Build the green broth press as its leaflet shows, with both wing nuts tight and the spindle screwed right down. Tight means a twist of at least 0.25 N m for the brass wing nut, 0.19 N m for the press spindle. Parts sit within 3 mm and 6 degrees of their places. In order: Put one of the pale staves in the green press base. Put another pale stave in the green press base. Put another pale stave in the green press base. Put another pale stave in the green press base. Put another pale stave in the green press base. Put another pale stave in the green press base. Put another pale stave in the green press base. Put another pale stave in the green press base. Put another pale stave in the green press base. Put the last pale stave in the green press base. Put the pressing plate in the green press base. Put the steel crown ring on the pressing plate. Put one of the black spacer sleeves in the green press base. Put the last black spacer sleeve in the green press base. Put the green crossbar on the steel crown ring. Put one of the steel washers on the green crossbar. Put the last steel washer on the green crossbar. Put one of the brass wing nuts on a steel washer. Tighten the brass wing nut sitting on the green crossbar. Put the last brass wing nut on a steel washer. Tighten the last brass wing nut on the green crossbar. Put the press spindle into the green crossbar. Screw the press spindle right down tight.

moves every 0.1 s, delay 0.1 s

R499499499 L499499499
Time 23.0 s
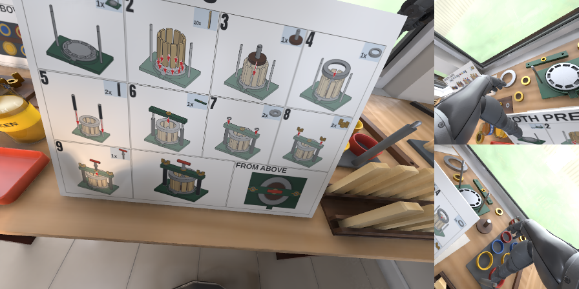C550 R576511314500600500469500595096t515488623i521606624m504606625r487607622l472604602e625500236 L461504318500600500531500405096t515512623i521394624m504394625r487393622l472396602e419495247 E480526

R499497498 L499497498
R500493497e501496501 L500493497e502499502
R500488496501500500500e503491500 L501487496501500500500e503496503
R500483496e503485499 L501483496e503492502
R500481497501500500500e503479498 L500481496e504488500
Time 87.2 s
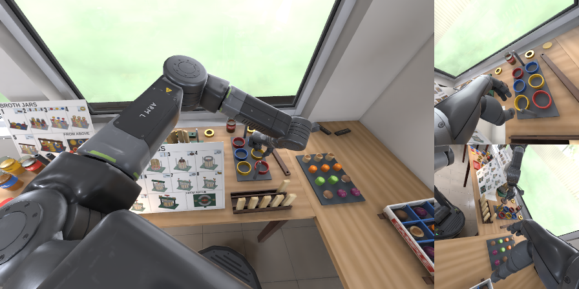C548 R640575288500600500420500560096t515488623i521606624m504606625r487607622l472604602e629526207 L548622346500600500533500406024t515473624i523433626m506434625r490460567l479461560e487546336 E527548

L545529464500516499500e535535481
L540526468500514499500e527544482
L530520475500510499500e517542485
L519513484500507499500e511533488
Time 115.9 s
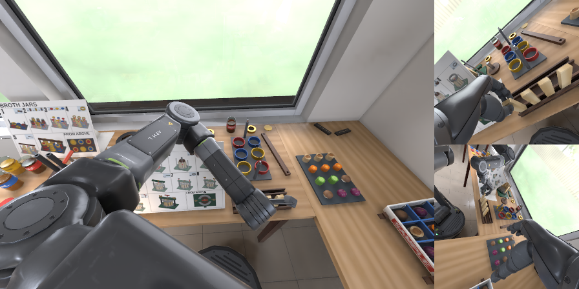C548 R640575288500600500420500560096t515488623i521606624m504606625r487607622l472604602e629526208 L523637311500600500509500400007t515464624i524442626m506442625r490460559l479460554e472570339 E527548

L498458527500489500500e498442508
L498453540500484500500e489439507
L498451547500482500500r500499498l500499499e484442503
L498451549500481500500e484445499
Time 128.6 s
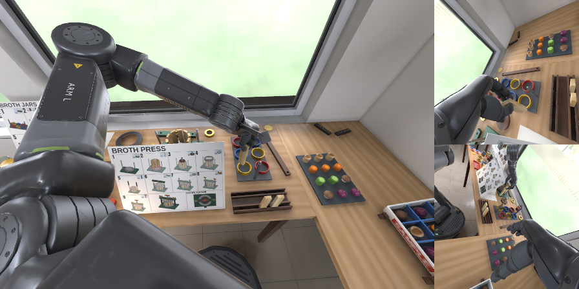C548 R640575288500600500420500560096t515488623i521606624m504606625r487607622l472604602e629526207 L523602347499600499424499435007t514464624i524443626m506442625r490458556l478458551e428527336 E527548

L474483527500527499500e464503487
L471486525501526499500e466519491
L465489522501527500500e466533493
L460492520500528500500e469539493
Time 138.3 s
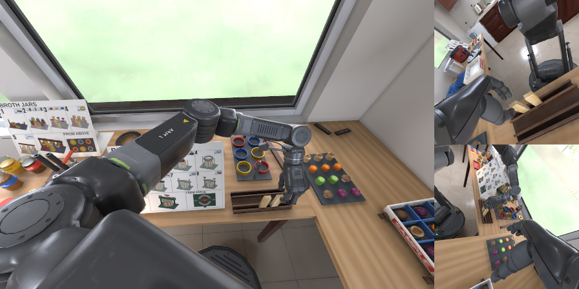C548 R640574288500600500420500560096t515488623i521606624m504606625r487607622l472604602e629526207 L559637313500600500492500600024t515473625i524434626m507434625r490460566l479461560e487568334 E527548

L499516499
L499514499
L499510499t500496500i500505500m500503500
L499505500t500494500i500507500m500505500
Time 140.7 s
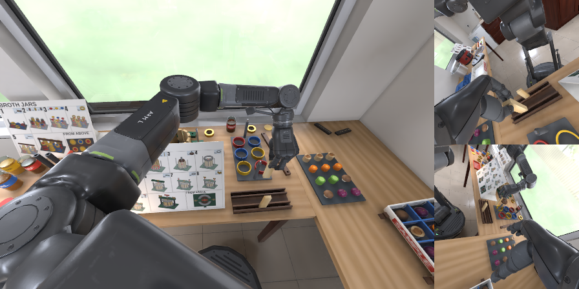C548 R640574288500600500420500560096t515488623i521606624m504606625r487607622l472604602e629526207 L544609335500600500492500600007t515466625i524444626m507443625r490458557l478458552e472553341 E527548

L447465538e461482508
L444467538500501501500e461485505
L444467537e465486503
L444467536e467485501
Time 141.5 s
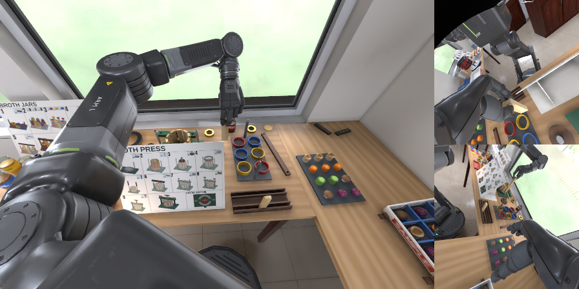C548 R640574288500600500420500560096t515488623i521606624m504606625r487607622l472604602e629526207 L500588362500600500492500600007t515466624i524444626m507443625r490458556l478458551e441543342 E527548

L431506518500501500500e457505492
L429511516e456506489
L430514514e461502488
L433516513e466501488
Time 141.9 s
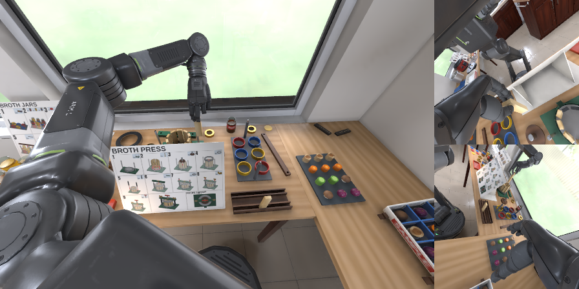C548 R640575288500600500420500560096t515488623i521606624m504606625r487607622l472604602e629527207 L474592369501600500493500600007t515466624i524444626m507443625r490458556l478458551e424545338 E527548

L440520512e473503489
L453525509
L465532506500501501500
L480539503
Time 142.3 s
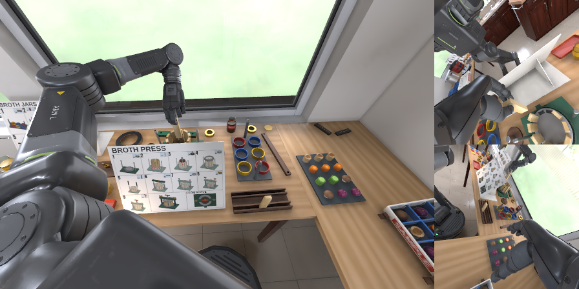C548 R640574288500600500420500560096t515488623i521606624m504606625r487607622l472604602e630526207 L454601373501600500494500600007t515466624i524444626m507443625r490458556l478458551e416547335 E527548

L490544501
L496548500
L499548499e506516502
L500544499e509514504
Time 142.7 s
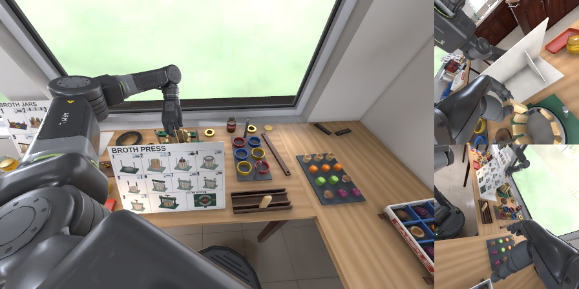C548 R640574288500600500420500560096t515488623i521606624m504606625r487607622l472604602e629526207 L451620373500600499494501600007t515466624i524444626m507443625r490458556l478458551e417554335 E527548

L500538499
L500528499
L500517499
L500507499
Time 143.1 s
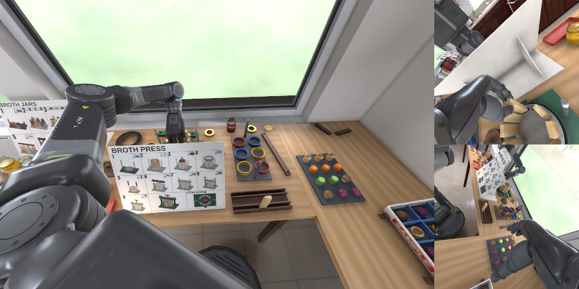C548 R640574288500600500420500560096t515488623i521606624m504606625r487607622l472604602e629526207 L451633373500600499494501600007t515466624i524444626m507443625r490458556l478458551e420559336 E527548

hold
L499499499
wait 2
L500499499500499500500
L500500499500498500500
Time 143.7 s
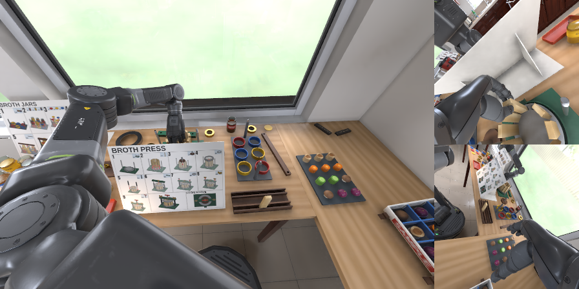C548 R640574288500600500420500560096t515488623i521606624m504606625r487607622l472604602e629526207 L451633373500600500494500600007t515466624i524444626m507443625r490458556l478458551e420559336 E527548

L500501499500497501500
L500503499499496501500
L500504498499496501500
L499505498499497500500
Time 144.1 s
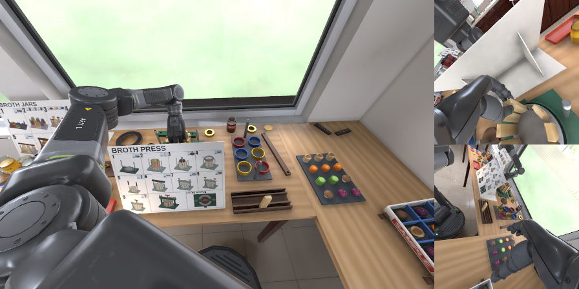C548 R640574288500600500420500560096t515488623i521606624m504606625r487607622l472604602e629526207 L451635373499600499489501599007t515466624i524444626m507443625r490458556l478458551e420560337 E527548

L499504499
L500504500
L500504499
L500505499
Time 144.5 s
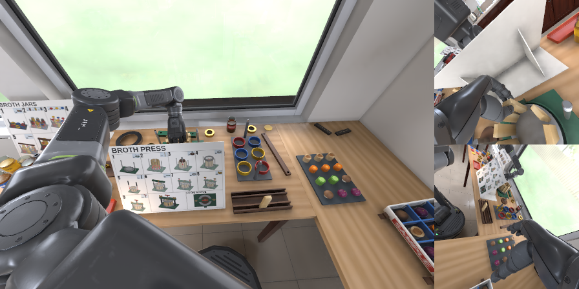C548 R640574288500600500420500560096t515488623i521606624m504606625r487607622l472604602e629526207 L451637373499600498488502599007t515466624i524444626m507443625r490458556l478458551e421561337 E527548

L499505499
L500505499
L500504499
L500503499
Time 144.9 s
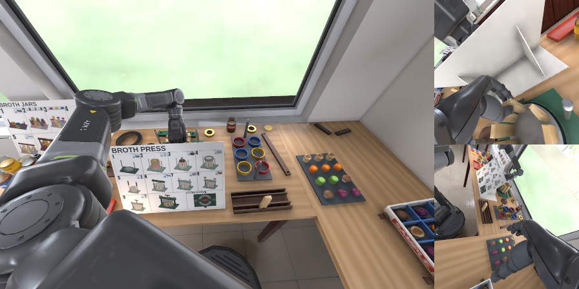C548 R640574288500600500420500560096t515488623i521606624m504606625r487607622l472604602e629526207 L451639373499600498488502599007t515466624i524444626m507443625r490458556l478458551e421562337 E527548

L499502500
L499502500
hold
hold
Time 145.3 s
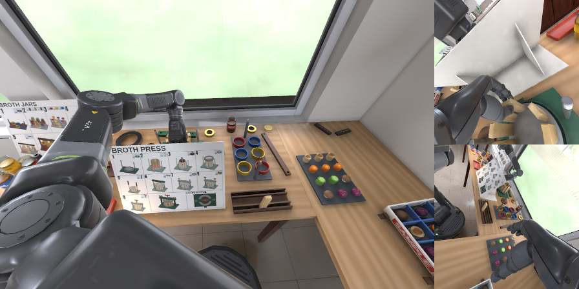C548 R640574288500600500420500560096t515488623i521606624m504606625r487607622l472604602e629526207 L451640373499600498488502599007t515466624i524444626m507443625r490458556l478458551e422563337 E527548

Lt502488496i498507497m499506497r500499499
L499500499t501496499i499502499m500502499r500499500
Lt500501500i500499500m500499500r500501500
Lt500501500i500499500m500498500r500501500
Lt500502500i500498500m500498500
Lt500502500i500497500m500498500
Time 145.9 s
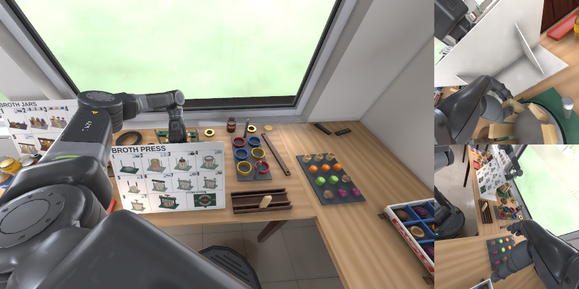C548 R640574288500600500420500560096t515488623i521606624m504606625r487607622l472604602e629526207 L451640373499600498488502599012t514468625i524442626m507441625r490458556l478458551e422563337 E527548

Lt500505500i500493500m500495500r500500502l500501501
Li500492500m500494500r500500504l500500503
Lt501502500i500495500r500501503l501502505
Lr500501506l500501503
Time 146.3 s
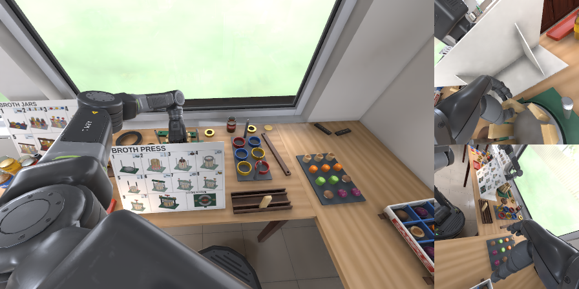C548 R640574288500600500420500560096t515488623i521606624m504606625r487607622l472604602e629526207 L451640373499600498488502599023t514472625i524435626m507435625r490459560l478459554e422563337 E527548

L500497499l501502503
L500486499r500501504l501501503
L502474499t500501500i499499500m500499500r500500502
L516466499r500500502l500500502e500484501
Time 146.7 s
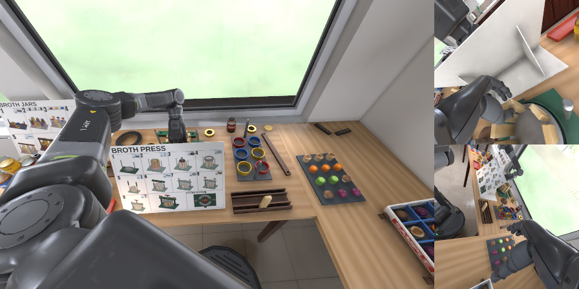C548 R640574288500600500420500560096t515488623i521606624m504606625r487607622l472604602e629526207 L452636373499600498488502599023t515472625i524434626m507434626r490460565l479461558e420561336 E527548

L532466499e512486507
L552472500e527489511
L563480499e538494513
L570482499500501500500
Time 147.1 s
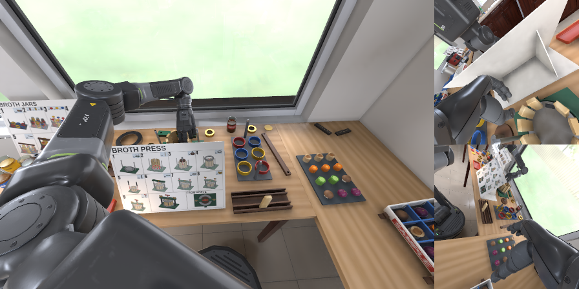C548 R640574288500600500420500560096t515488623i521606624m504606625r487607622l472604602e629526207 L470625373499600498488502599025t515473625i523434626m507433626r490460566l479461559e429557340 E527548

L569484497
L568487493
L566490489e549498505
L566493484500501500500
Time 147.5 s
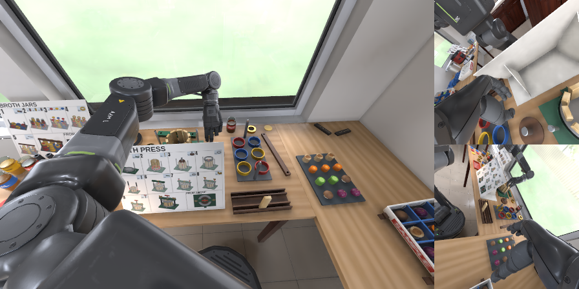C548 R640575288500600500420500560096t515488623i521606624m504606625r487607622l472604602e629526207 L497620371498600498489502599025t515473625i523434626m507433626r490460566l479461559e448557343 E527548

L565496480
L563500473
L557504467501500499500e535503496
L550508459e524503496
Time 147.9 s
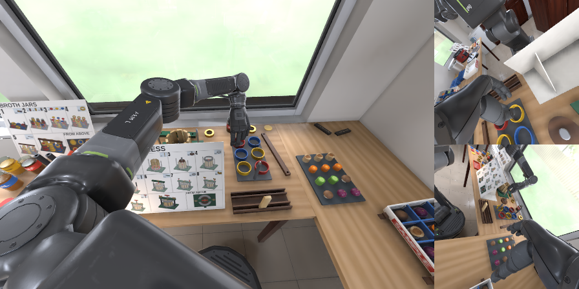C548 R640575288500600500420500560096t515488623i521606624m504606625r487607622l472604602e629526207 L522620361498600498490502599025t515473625i523434626m507433626r490460566l479461559e465558342 E527548

L541511453501501499500e515504496
L532515445e509507498
L526517440e504508498
L522520437500500498500e504510498
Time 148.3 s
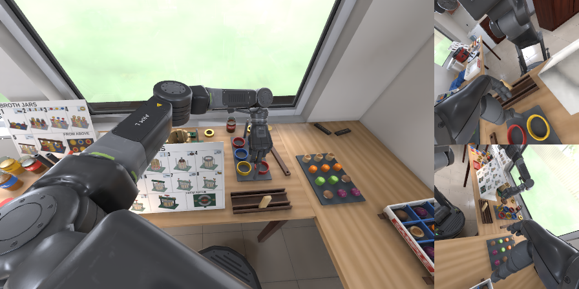C548 R640575288500600500420500560096t515488623i521606624m504606625r487607622l472604602e629526207 L537626341498600499491501600025t515473625i523434626m507433626r490460566l479461559e469560341 E527548

L521521437e509510497
L519519442501501499500e512511495
L516516450e514509495
L511511464
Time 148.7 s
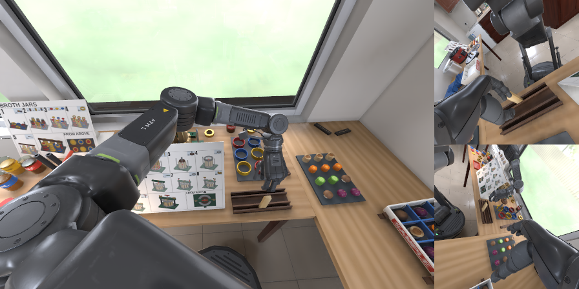C548 R640575288500600500420500560096t515488623i521606624m504606625r487607622l472604602e629526207 L545633319499600500491499600025t515473625i523434626m507433626r490460566l479461559e474564340 E527548

L506507476
L502502489
hold
L499499500500500499500
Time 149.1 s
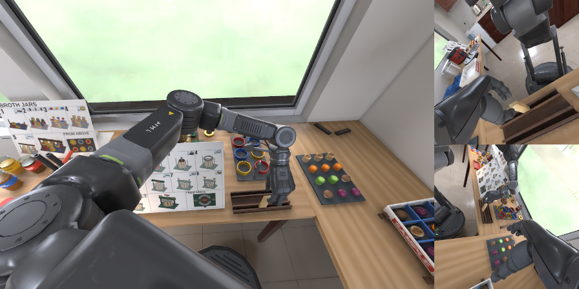C548 R640574288500600500420500560096t515488623i521606624m504606625r487607622l472604602e629526207 L547635312499600500491500600025t515473625i523434626m507433626r490460566l479461559e476564339 E527548

L499499500
hold
L498502500
L498506500
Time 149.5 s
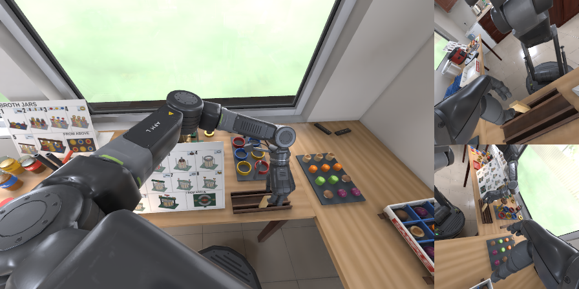C548 R640574288500600500420500560096t515488623i521606624m504606625r487607622l472604602e629526207 L547635312500600500492500600025t515473625i523434626m507433626r490460566l479461559e476565339 E527548

L498511500
L498515499
L499516499
L499512499
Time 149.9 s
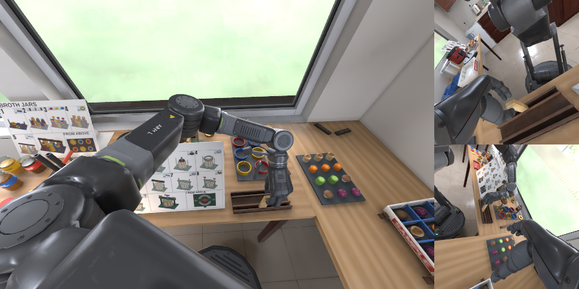C548 R640574288500600500420500560096t515488623i521606624m504606625r487607622l472604602e629526207 L547641312500600500492500600025t515473625i523434626m507433626r490460566l479461559e476568338 E527548

L499507499t500494500i500507500m499506500
hold
Lt500494500i500507500m500506500
Lt500494500i500507500m500506500
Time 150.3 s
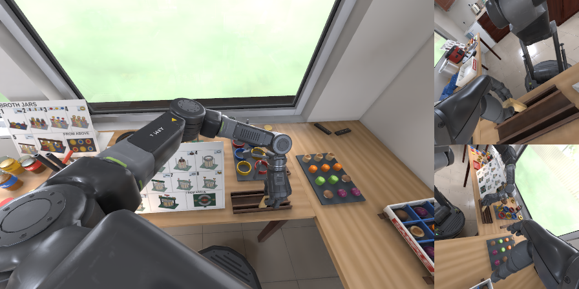C548 R640574288500600500420500560096t515488623i521606624m504606625r487607622l472604602e629526207 L547643312500600500492500600013t515467625i523440626m506439626r490460566l479461559e476570338 E527548

Lt500495500i500507500m500506500
Lt500499499i500503499m500503499
Lt501493497i499504498m500502498r500500499
Lt501486495i499506497m500504497r500500497l500499498
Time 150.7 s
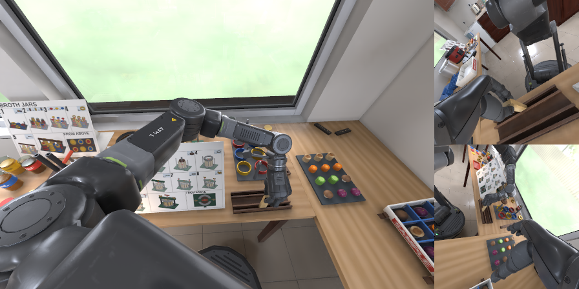C548 R640574288500600500420500560096t515488623i521606624m504606625r487607622l472604602e629526207 L547643312500600500491500600009t515467625i524444626m506443625r490460566l479461559e476570338 E527548

Lt502482494i499508497m500506497l501500497
L499499500t502484495r500500497l501499497
L499497500i498508497r500500497l501499498
L499493500l500500498
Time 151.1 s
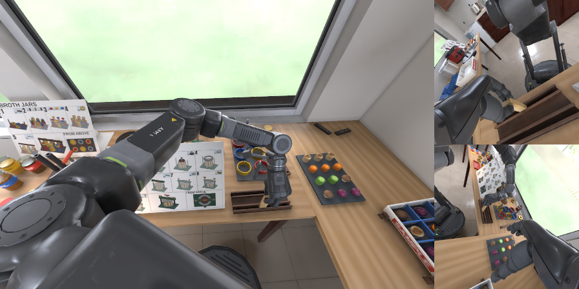C548 R640574288500600500420500560096t515488623i521606624m504606625r487607622l472604602e629526207 L547643312500600500491500600007t515465624i524444626m507443625r490460562l479460556e476570338 E527548

L499483500r500500497l500500498e499490502
L498471500e497482504
L498458500r500500497l500499498e497476505
L498447499500502500500e497472505
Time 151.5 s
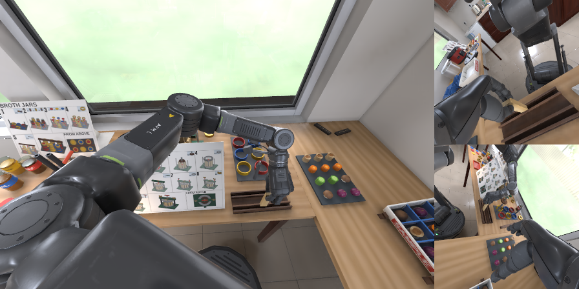C548 R640575288500600500420500560096t515488623i521606624m504606625r487607622l472604602e629526207 L547634312500600500492500600007t515465624i524444626m507443625r491460559l479460554e475564339 E527548

L499439499500504500500e498467504
L499433499500506500500r499499499l500499498e501465502
Re500499501 L498431499499508500500e504465499
L499429500499509500500e505465497
